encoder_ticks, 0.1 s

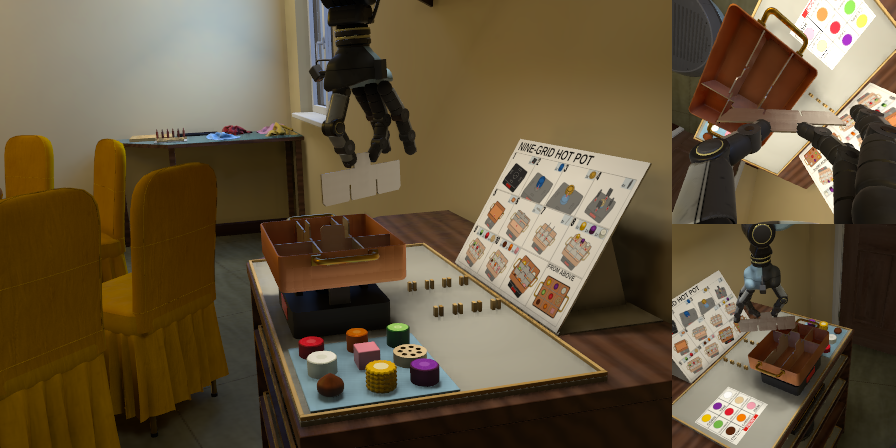R joints 38 50 61 95 -50 64 17, 773 8 287, 4 -1 -100, 94 33 4, 34, tips 0 -30 175, 30 95 176, 0 27 178, -30 95 176. Torso joints 586. Camera 254 -1009 424, 40 89 -23, 90 -42 -4
2485,2618,2745,3125,1482,2771,2246,34,0,-30,175,30,95,176,0,27,178,-30,95,176,586

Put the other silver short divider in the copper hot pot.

2487,2580,2736,3167,1516,2751,2394,19,0,-16,171,30,95,176,0,6,170,-30,95,176,587
